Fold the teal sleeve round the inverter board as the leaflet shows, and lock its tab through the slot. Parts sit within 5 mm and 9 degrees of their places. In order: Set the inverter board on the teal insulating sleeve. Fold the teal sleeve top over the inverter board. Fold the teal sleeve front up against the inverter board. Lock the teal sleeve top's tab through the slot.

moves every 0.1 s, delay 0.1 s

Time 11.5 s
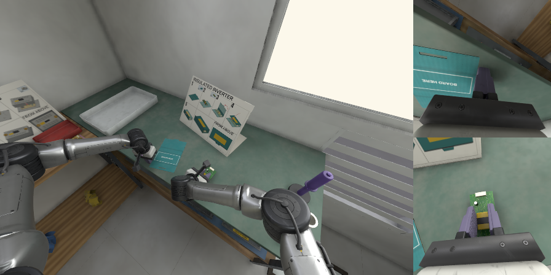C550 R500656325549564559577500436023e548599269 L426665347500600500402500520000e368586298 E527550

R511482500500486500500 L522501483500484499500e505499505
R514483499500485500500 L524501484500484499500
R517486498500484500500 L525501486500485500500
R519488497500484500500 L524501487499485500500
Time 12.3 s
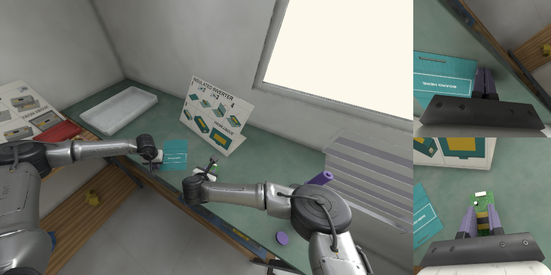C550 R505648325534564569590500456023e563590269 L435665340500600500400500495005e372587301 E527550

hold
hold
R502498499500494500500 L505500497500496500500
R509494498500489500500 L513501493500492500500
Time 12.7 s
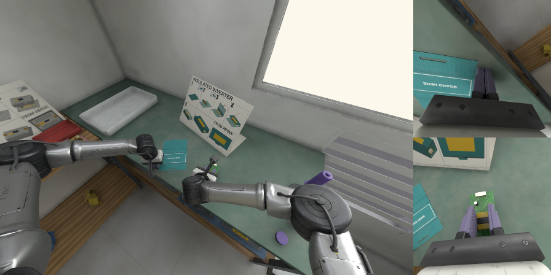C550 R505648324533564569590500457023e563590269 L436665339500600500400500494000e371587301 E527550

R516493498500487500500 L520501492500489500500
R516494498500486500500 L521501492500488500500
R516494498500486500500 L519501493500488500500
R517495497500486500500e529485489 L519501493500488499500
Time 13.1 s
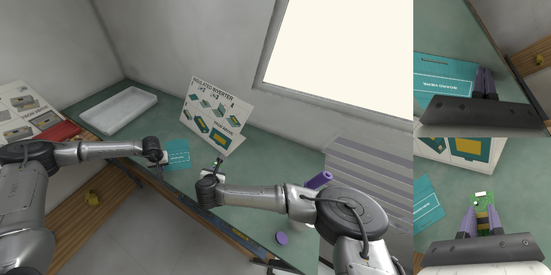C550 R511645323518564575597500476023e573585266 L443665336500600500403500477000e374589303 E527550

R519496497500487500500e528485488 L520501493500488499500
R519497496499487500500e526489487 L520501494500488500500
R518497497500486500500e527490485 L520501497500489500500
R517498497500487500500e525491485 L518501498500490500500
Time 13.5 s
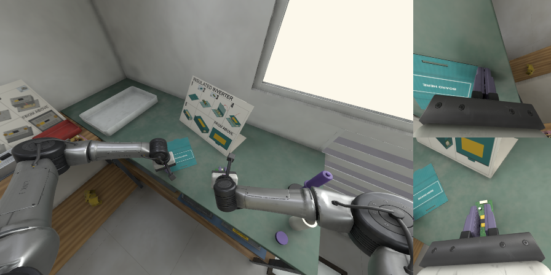C550 R519644322503564577600500497013e585580261 L452665334500600500408500460000e379591306 E527550

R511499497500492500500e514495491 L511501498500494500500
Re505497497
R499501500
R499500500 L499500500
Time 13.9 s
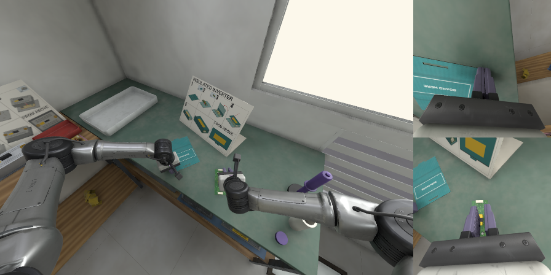C550 R523643321495564577600500507013e592577257 L456665333500600500412500453000e382592308 E527550

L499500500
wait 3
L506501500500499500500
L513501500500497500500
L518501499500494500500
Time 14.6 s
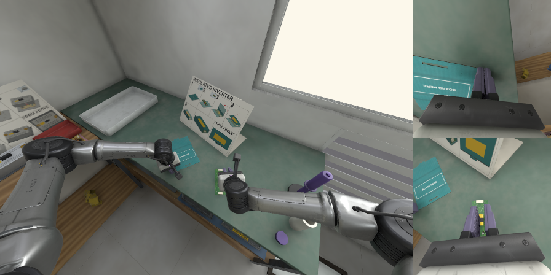C550 R522643321495564577600500507013e592577257 L456665333500600500412500453000e383593309 E527550

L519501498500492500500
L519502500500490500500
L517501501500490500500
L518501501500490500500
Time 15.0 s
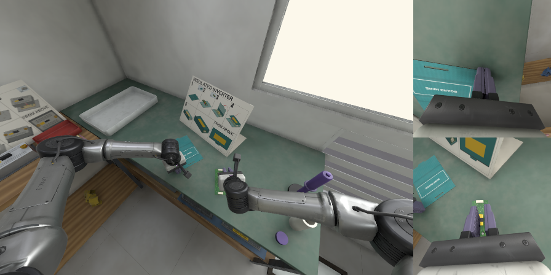C550 R522643321495564577600500506013e592577257 L464665333500600500418500443000e389595312 E527550

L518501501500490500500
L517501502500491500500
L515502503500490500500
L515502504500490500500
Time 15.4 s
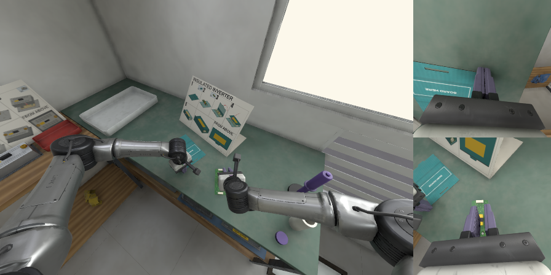C550 R523643321495564577600500506013e592577257 L471665334500600500427500432000e395597314 E527550

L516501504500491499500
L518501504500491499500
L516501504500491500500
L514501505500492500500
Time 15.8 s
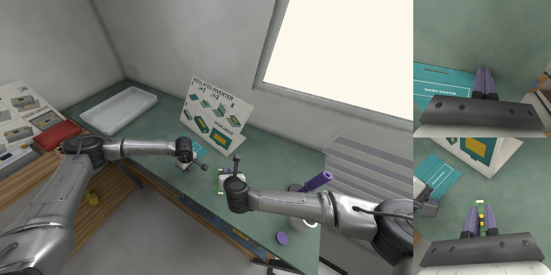C550 R522643321495564577600500506013e592577257 L477665336500600500438500422000e401599317 E527550

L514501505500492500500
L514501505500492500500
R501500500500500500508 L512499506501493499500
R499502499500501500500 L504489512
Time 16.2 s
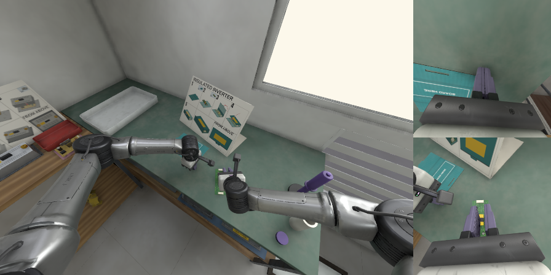C550 R522643321495564577600500506013e592577257 L483665338499600499448499414000e406600318 E527550

R497504498499502500516 L496478519500499500500
R495504498499503500500 L490476534
R495505498499503500514 L487480545
R496506497499502500500 L486485551
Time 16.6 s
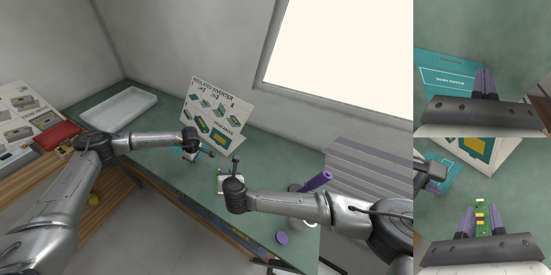C550 R521645321497565576600500504029e591578258 L483658347500600500451500413000e407597319 E527550

R496505497500503500505 L486491552
R495505497500503500500 L486495553
R495506497499503500500 L486498553
R496506498499502500500 L486500554
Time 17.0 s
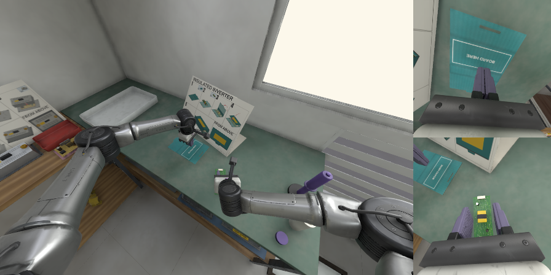C550 R519647319500565576600500500042e588581259 L476654370500600499451499413000e412594321 E527550

R496505498499502500500 L487503552
R497504498499503500500 L489507543
R497504498499503500500 L492510531
L495507516
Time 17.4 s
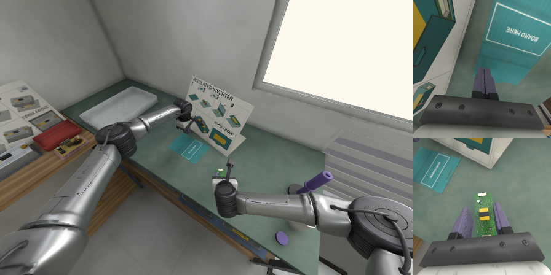C550 R518649318503567575600500496042e586584260 L470655392500600499451499413000e427594324 E527550

L499503505
hold
hold
R500509503 L505506501504502498500
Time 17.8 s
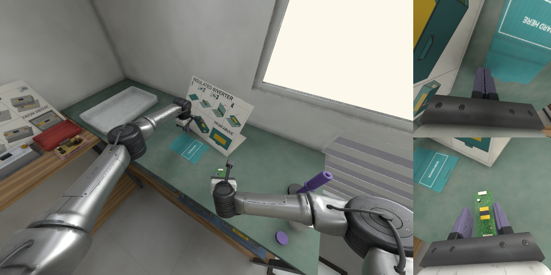C550 R517650318504567574600500494042e585584260 L469657396500600500451500413000e433595324 E527550

R501518507e493511502 L510512500508504496500
R500523508e493511502 L509516499509505495500
R500521508500500500490 L505517500509505494500
R501515506 L502514502507503495500
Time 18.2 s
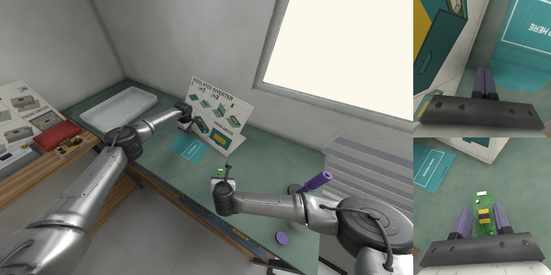C550 R517657321504567574600500494042e583588261 L472661396505599509447510416000e429597323 E527550

R500509503 L501508501504502497500
R500504502 L501503501
hold
L500501500
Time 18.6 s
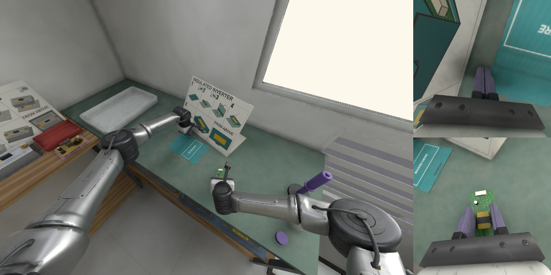C550 R517661322504567574600500494032e582591261 L473665396511598515445519419000e425600322 E527550

R500500500500500500480
hold
hold
hold
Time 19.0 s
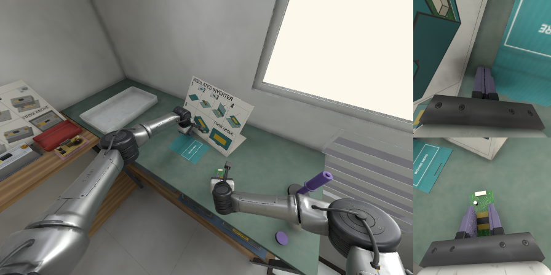C550 R517661323504567574600500494024e582591261 L473665396511598515445519419000e425600322 E527550

L499501499
R500497499 L494501494500497500500
R500495500 L487501488499492501500
R499493500 L482501486497489502500
R498492500500499500500 L481501486497488502500
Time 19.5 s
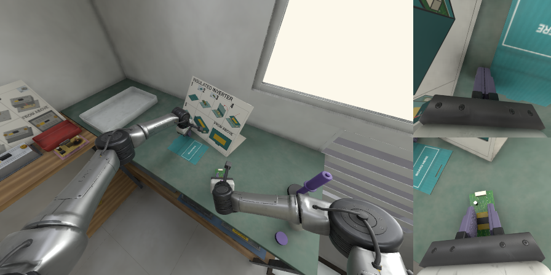C550 R518660323504567574600500494023e582591261 L471665394509598516450518416000e421600322 E527550

R497491501500496500500 L483501485497488501500
R496492501500493500500 L484501484497488501500
R495492502500493500500 L484501483496488501500
R495491502500493500500e502487501 L485501483496488501500
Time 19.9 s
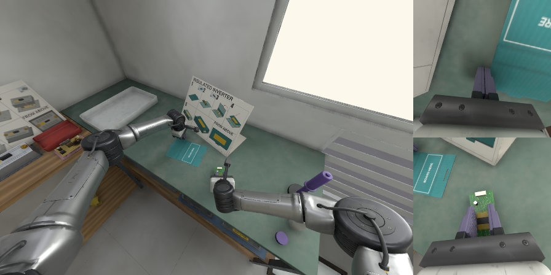C550 R516657323500567574600500500023e583588261 L463665387505599512466513407000e411599320 E527550

R494491503500493500500 L486501482496488501500
R493492504500493500500 L488501482496488501500
R492492505500493500500 L488501481496488501500e485495496
R491493505500493500500 L489501480496488501500
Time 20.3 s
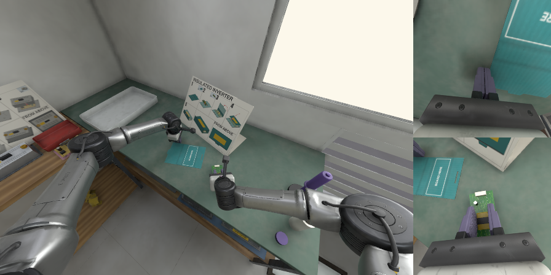C550 R514653324493567574600500509023e583583262 L458666381502600508481508402000e403598318 E527550

R490494504500492500500 L490501480496488500500
R489494504500492500500 L491501480496488500500
R490495505500493500500 L492501479497488500500
R490496505500493501500 L493501479498488500500
